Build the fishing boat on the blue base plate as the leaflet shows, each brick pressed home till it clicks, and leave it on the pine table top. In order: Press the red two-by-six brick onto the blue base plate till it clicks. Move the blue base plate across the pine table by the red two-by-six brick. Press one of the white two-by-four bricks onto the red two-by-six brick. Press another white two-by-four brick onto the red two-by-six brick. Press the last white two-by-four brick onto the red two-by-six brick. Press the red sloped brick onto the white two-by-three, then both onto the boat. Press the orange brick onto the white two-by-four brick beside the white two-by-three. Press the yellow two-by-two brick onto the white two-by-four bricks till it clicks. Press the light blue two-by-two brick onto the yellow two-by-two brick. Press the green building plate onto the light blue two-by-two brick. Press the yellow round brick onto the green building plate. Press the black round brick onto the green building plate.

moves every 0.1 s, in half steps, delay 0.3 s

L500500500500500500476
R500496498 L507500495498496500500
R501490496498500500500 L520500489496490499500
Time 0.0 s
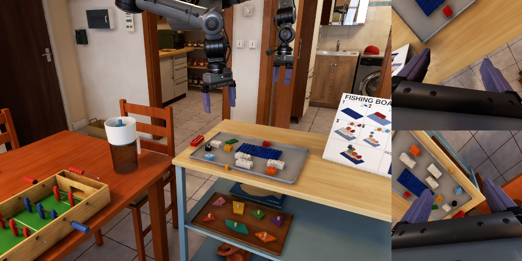C522 R520576488508600497411506454094e447481502 L599574576494599490477508597094e614465645

R503484494 L531500484494484501500
R503480494496500497500 L535500481490480503500
R503474492496500497500 L539500480488474502500
R501470492496500499500 L541502480486470502500
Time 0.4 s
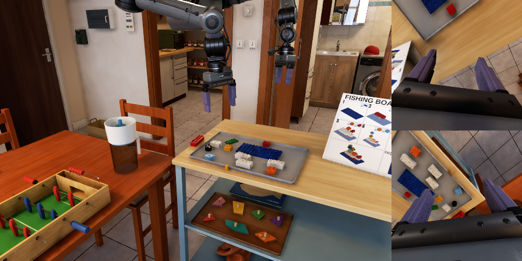C522 R520575487508600496411506454094e447481502 L602574574494599488472510595070e614465645

R501468490494500497500 L541504484485468504500
R499468490494500497500 L540506492483466506500
R497468490494502497500 L537508497483468506500
R499468492496502497500 L534510503483468508500
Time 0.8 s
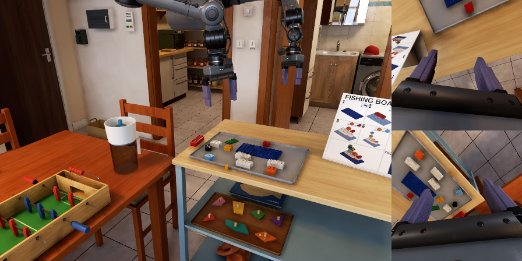C522 R521569485510599493411506454094e446477502 L611575570496597477453518586070e617469649

R497466492496502497500 L529512508483468508500
R497466493494502497500 L524514514484468510500
R497468493494502499500 L522514515484470512500
R495468493494502499500 L520516517482470512500
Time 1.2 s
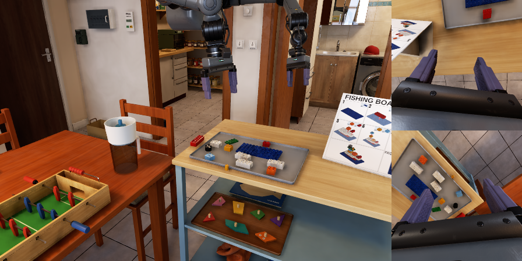C522 R521561483512599490411506455094e444471503 L619577570499593464431525568070e621474658

R495468493496502497500 L517518521482470512500
R491468495496502497500 L513516522482472512500
R490468497494502497500 L513516522482472514500
R490468497494504497500 L513516524482472515500
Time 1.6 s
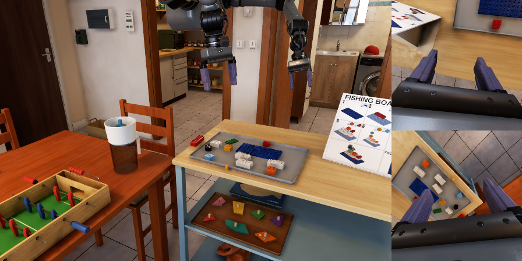C522 R520554482513598485410505456094e442465504 L624580573501588453415526547070e624481670

R490468497496504497500 L512516526482472515500
R488468496496504497500 L510516528482472515500
R486468498496504497500 L506518531481474517500
R486470498494504497500 L503516535481476519500
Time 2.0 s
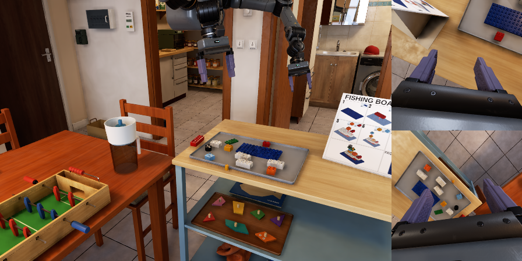C522 R518547481515597481410506458094e440457508 L627583579504581441405521524070e625489683

R488472500495504495500 L495512536483478518500
R488476502497504495500 L485508534486480516500
R490480501498504498500 L478504527488484514500
R494486499 L477502519490488511500
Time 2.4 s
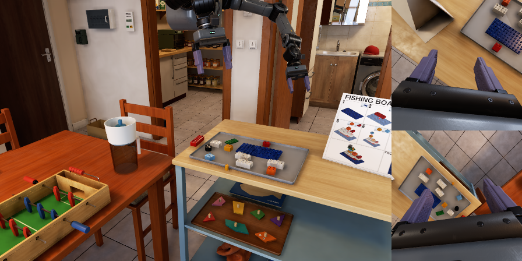C522 R515540480517596477408507460094e436450512 L628587586506573432400510502070e623496696

R496492499 L484500510493494505500
R498496500
hold
hold
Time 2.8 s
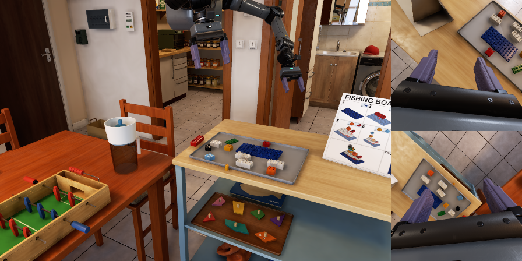C522 R513536480518595475408508462094e434445515 L623588591507567427400500490070e620500706

hold
B499497500
B498489500
B495479500
B492469500
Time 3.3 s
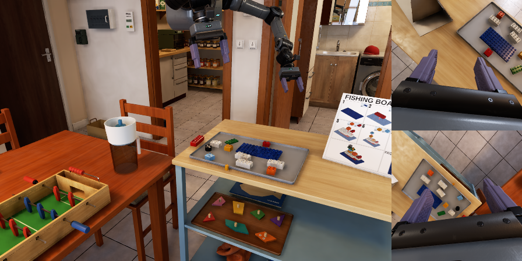C522 R513536480518595475408508462094e433445516 L623588591507567426400500490070e619501707

B490459500
B489451500
L498500498 B488445500
B486441500
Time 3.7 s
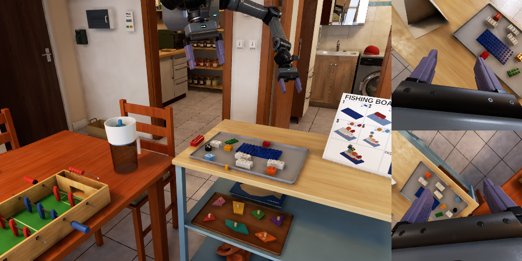C522 R507536474518595475408508462094e428445509 L617588585507567426400500490070e614501701

B485437500
B485436500
B485437500
B486440500
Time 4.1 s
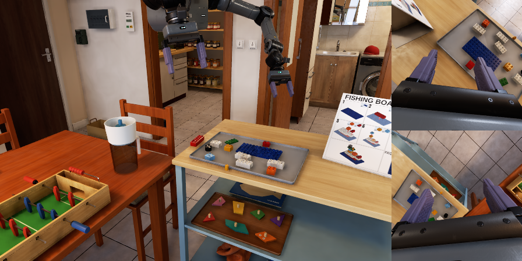C522 R491536456518595475408508462094e411445491 L601588567507567426400500490070e597500683

B487444500
B488450500
B490458500
B492466499
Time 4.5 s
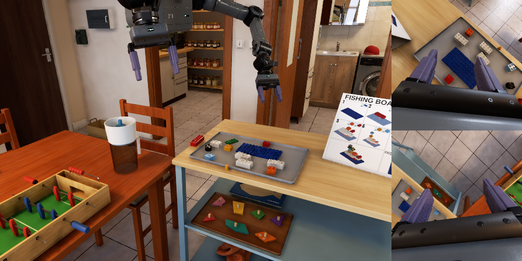C522 R471536435518595475408508462094e392445470 L581588546507567426400500490070e578501661

B494475499
B497485500
hold
hold
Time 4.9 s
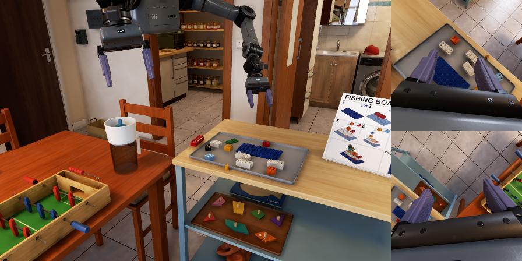C522 R457536420518595475408508462094e378445455 L567588531507567426400500490070e564501647

hold
hold
hold
hold
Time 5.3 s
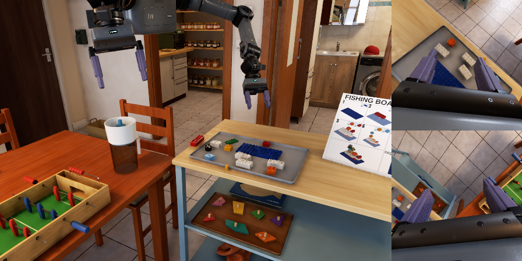C522 R455536417518595475408508462094e376445452 L565588528507567426400500490070e562501644

hold
R500504500 L500504500
R500514500e500516500 L500516500e500516500
R500528500e500530500 L500530500e500530500
R500540500e500538500 L498540502e500540500
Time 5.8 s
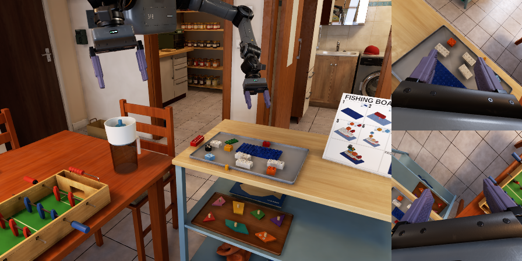C522 R455536417518595475408508462094e376445452 L565588528507567426400500490070e562501644

R500548500e500542498 L500546500e498544498
R500548500e500542498 L500548500e498544498
R500542500e500540500 L500542500e500540498
R500540500e500540502 L500538500e500540500
